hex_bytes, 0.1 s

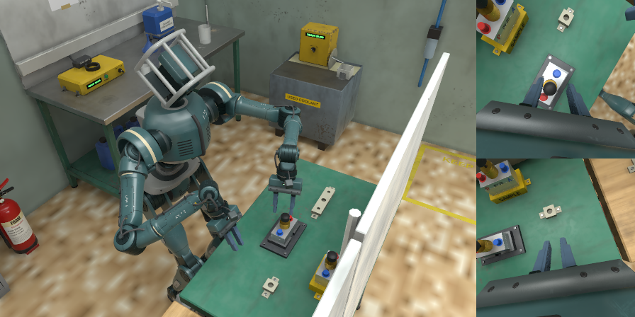R -31 1011 807, 40 87 -30, -61 0 -79, 18. L 131 1005 950, -8 93 -35, -97 2 26, 45. Base. Camera 2007, -2 63 78, 100 3 0

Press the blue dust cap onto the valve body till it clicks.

800800800800800800D4E72B7CC76785785974F966800800800
